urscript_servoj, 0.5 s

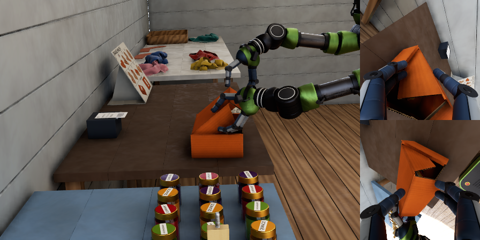R joints -8 -14 114 38 -39 147, 506 -84 966, 37 32 -87, -79 -37 -48, 60, tips 0 -39 145, 12 38 146, -12 38 146. L joints -2 -11 85 118 -37 38, 571 112 908, 79 -26 -55, 35 -56 76, 52, tips 0 36 145, 12 -34 147, -12 -33 147. Torso joints 738. Base. Camera 578 1594 1326, 8 -96 -27, -100 -7 -5
servoj([-0.1314, -0.2502, 1.9881, 0.6568, -0.6720, 2.5682]) # right
rq_move(134) # right
set_thumb([0.000, -0.039, 0.145]) # right
set_index([0.012, 0.038, 0.146]) # right
set_middle([-0.012, 0.038, 0.146]) # right
servoj([-0.0373, -0.1838, 1.4906, 2.0594, -0.6402, 0.6654]) # left
rq_move(150) # left
set_thumb([0.000, 0.036, 0.145]) # left
set_index([0.012, -0.034, 0.147]) # left
set_middle([-0.012, -0.033, 0.147]) # left
set_torso([0.738])
set_base([0.000, 0.000, 0.0000])

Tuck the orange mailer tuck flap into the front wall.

servoj([-0.2784, -0.1062, 1.7975, 0.4409, -0.6375, 2.8624]) # right
set_middle([-0.012, 0.037, 0.146]) # right
servoj([0.0355, -0.2116, 1.5795, 1.8894, -0.6871, 0.8385]) # left
rq_move(154) # left
set_thumb([0.000, 0.034, 0.146]) # left
set_index([0.012, -0.034, 0.146]) # left
